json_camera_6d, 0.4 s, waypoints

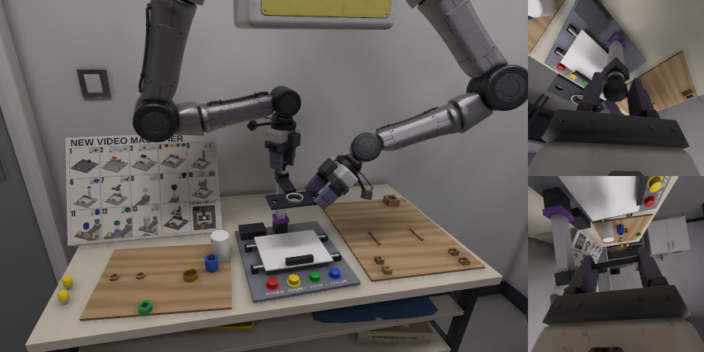R 137 51 846, -69 71 14, 23 39 -89, 63. L 52 -38 918, -1 91 41, 66 -30 69, 43. Base. Camera 584, 1 -91 -41
{"right": {"position": [0.137, 0.051, 0.846], "rotation": [0.684, 0.587, 0.432, 0.226, 0.393, -0.891], "gripper": 0.063}, "left": {"position": [0.052, -0.038, 0.918], "rotation": [-0.750, -0.277, 0.601, 0.661, -0.303, 0.686], "gripper": 0.043}, "base": [0.000, 0.000, 0.000]}

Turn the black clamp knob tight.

{"right": {"position": [0.137, 0.051, 0.846], "rotation": [0.681, 0.588, 0.436, 0.226, 0.398, -0.889], "gripper": 0.056}, "left": {"position": [0.053, -0.038, 0.919], "rotation": [-0.995, 0.036, -0.093, -0.100, -0.413, 0.905], "gripper": 0.043}, "base": [0.000, 0.000, 0.000]}
